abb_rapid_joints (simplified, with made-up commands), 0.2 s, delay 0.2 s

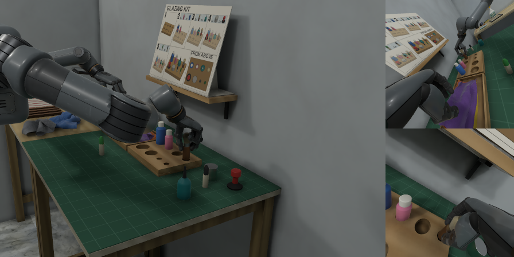R joints 47 57 -65 108 32 -61 78, 620 -146 75, 2 11 -99, 100 -9 1, 19, tips 17 26 124, 25 61 124, 6 62 124, -14 43 57. L joints 4 64 -2 117 94 -57 -33, 528 272 147, 15 -21 -97, -55 79 -25, 28, tips 17 -24 123, 26 -69 125, 6 -69 124, -13 -40 66. Torso joints 651. Base. Camera -39 -1109 531, 55 77 -32, 82 -56 5
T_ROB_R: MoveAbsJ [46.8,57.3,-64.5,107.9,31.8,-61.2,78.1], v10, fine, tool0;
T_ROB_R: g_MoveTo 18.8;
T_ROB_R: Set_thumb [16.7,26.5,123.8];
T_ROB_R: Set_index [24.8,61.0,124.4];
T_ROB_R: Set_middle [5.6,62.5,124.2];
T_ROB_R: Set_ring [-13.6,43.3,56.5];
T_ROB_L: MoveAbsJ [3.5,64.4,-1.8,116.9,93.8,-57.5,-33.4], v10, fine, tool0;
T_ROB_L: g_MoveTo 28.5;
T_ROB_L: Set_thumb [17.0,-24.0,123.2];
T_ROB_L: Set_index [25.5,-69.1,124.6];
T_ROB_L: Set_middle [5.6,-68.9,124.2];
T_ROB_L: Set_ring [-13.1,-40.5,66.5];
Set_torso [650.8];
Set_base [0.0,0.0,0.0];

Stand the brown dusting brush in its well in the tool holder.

T_ROB_R: MoveAbsJ [46.1,56.7,-64.9,107.1,30.8,-60.4,78.3], v30, fine, tool0;
T_ROB_R: g_MoveTo 4.1;
T_ROB_R: Set_thumb [18.0,34.7,121.7];
T_ROB_R: Set_index [24.9,58.0,124.1];
T_ROB_R: Set_middle [5.6,58.8,123.4];
T_ROB_R: Set_ring [-13.5,43.3,56.4];
T_ROB_L: g_MoveTo 28.3;
T_ROB_L: Set_thumb [17.1,-24.1,123.2];
T_ROB_L: Set_index [25.6,-69.0,124.7];
T_ROB_L: Set_middle [5.6,-69.3,124.0];
T_ROB_L: Set_ring [-13.3,-40.2,66.4];
